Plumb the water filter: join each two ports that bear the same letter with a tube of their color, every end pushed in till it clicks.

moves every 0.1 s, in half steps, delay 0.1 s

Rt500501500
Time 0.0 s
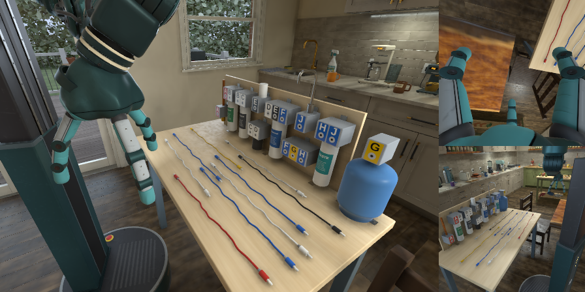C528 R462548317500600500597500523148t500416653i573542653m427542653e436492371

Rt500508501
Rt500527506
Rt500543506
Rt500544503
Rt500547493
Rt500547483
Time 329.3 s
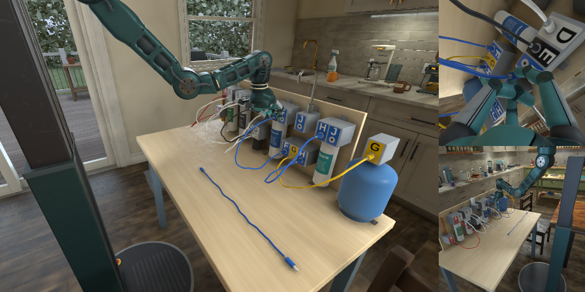C528 R556577456556575534564434539022t500529607i512507652m487507652e473537427

hold
hold
hold
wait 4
R498508506500502500500
R499516512500504500500
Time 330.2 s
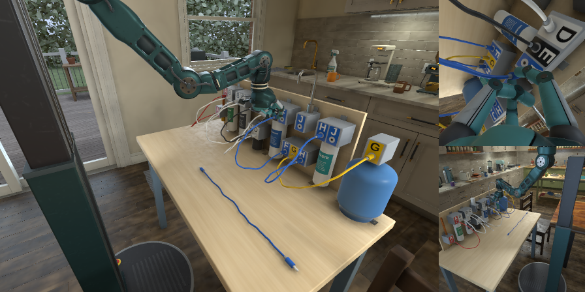C528 R556578457557575534564434539022t500529607i512507652m487507652e473537427

R499524518500504500500
R501526521501506498500
R503522519
R505516514
R510506511
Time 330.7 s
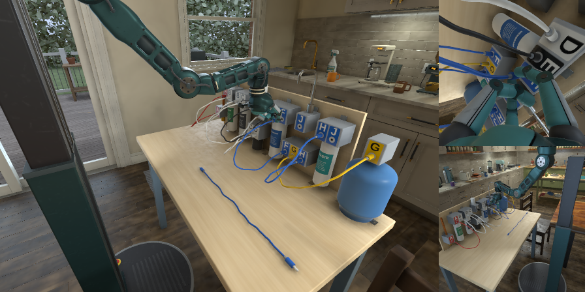C528 R557583461558575532565433537022t500529607i512507652m487507652e472537429

R511502507500502500500
R511498505
R509500504
R509500506
R507500506
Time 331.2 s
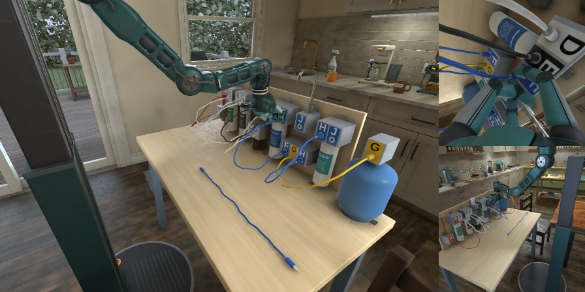C528 R559583463559575532565433536022t500529607i512507652m487507652e474535430

hold
R502500501
hold
hold
hold
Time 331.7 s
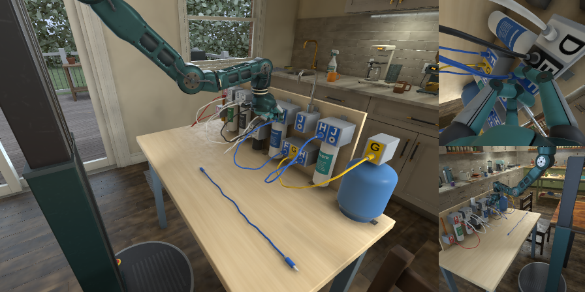C528 R560583463559574532565433536022t500529607i512507652m487507652e475534431

hold
R509500504
R516500508
R523498514
R527500515
R528500518
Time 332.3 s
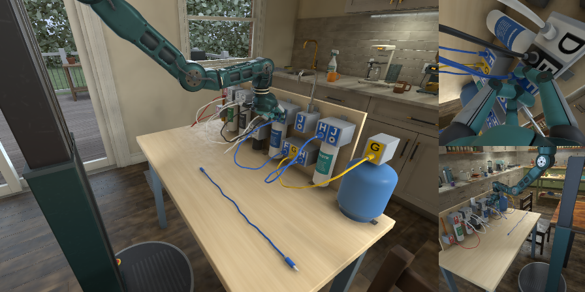C528 R562584464558575531566434536021t500529607i511507651m487507652e478531432

R532498519
R529498516
hold
R512510509
R510512509
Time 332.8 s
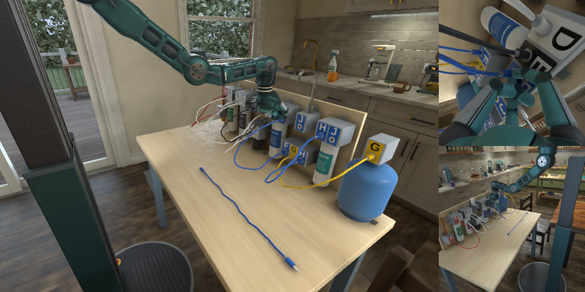C528 R564582466559574532565433536016t500529607i508505650m491505650e480528433

R513514507
hold
R514514504
R514512504
R513512505499500502500
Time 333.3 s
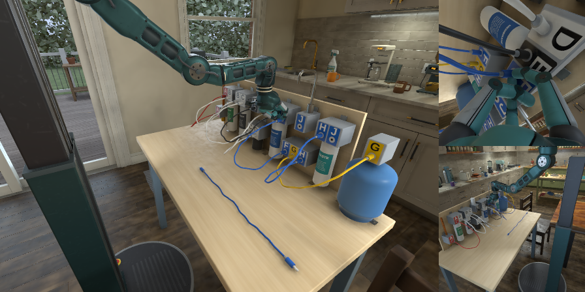C528 R564582466559574532565433536016t500529607i508505650m491505650e480528433

hold
R505512503
R498512499
R493512496
R486512492
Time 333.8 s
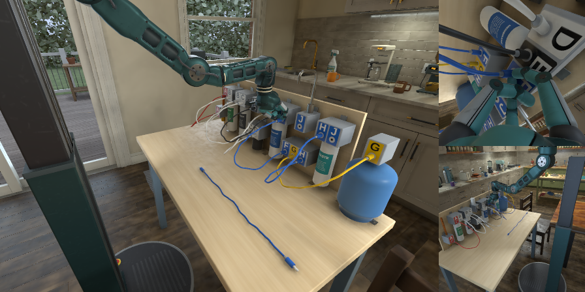C528 R564582466559574532564432536016t500529607i508505650m491505650e479530432

hold
R486512492
hold
hold
Ri498499496m500500498
Ri512507498m488507498
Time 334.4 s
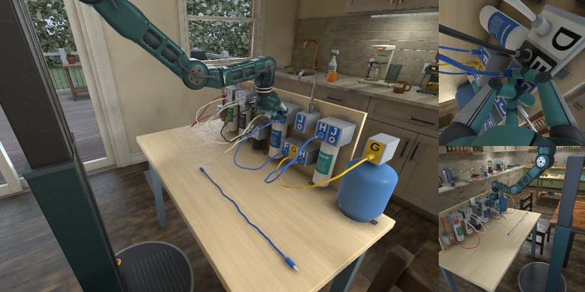C528 R564582466560573533564432536016t500529607i508505650m491505651e478531432

hold
Rt500500499i512507497m488507497
Ri507504502m495503502
R502500501i501500504m501499503
Ri497498504m504498504
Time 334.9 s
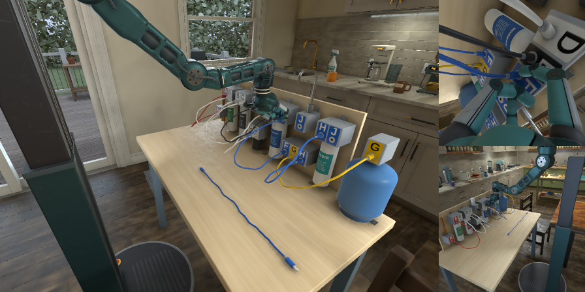C528 R562583465559575532565433536036t500529606i522512649m478513650e478531432

Rt500500501i496498503m505497502
hold
Ri498499501
hold
hold
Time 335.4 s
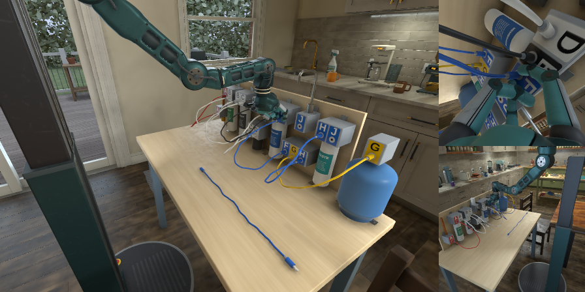C528 R562583465559575532565433536030t500529607i517510652m483510652e478531432

R499504498500496500500
R495506495500494500500
R495506495500494500500
R497504495500496500500
hold
